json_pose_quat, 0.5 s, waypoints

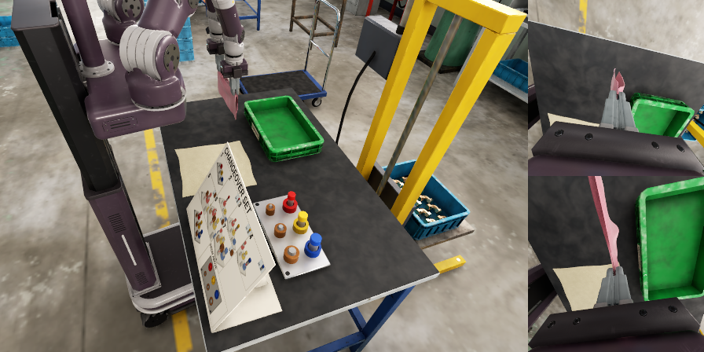R 402 128 1007, 1 1 -100, 99 -11 0, 3. L 423 337 1006, 1 0 -100, 99 -10 1, 3. Base. Camera -40 -921 1660, 36 62 -70, 89 -45 5
{"right": {"position": [0.402, 0.128, 1.007], "rotation": [0.001, -0.744, -0.668, -0.005], "gripper": 0.003}, "left": {"position": [0.423, 0.337, 1.006], "rotation": [0.003, 0.742, 0.670, 0.002], "gripper": 0.003}, "base": [0.000, 0.000, 0.000]}

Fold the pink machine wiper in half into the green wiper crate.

{"right": {"position": [0.403, 0.128, 1.006], "rotation": [0.000, -0.744, -0.668, -0.004], "gripper": 0.000}, "left": {"position": [0.424, 0.338, 1.005], "rotation": [0.003, 0.742, 0.671, 0.003], "gripper": 0.000}, "base": [-0.001, 0.000, 0.000]}
